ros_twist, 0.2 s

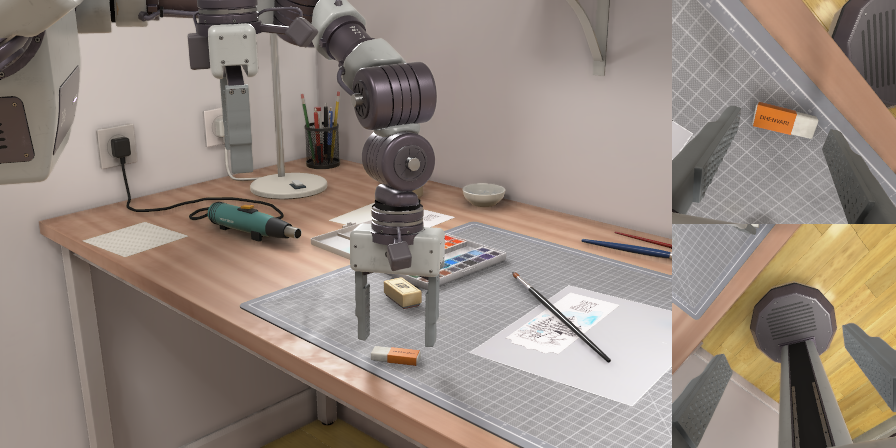R 308 -18 295, 0 0 -100, 0 -100 0, 104. L 492 -7 37, -4 -8 -100, -89 46 0, 75. Camera 258 -948 511, 16 93 -32, 98 -18 -3

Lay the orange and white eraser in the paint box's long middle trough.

right_twist: {linear: {x: 0.000, y: 0.000, z: 0.000}, angular: {x: 0.00, y: 0.00, z: 0.00}}
right_gripper: {position: 0.104}
left_twist: {linear: {x: -0.001, y: 0.002, z: -0.044}, angular: {x: 0.00, y: 0.00, z: 0.00}}
left_gripper: {position: 0.075}
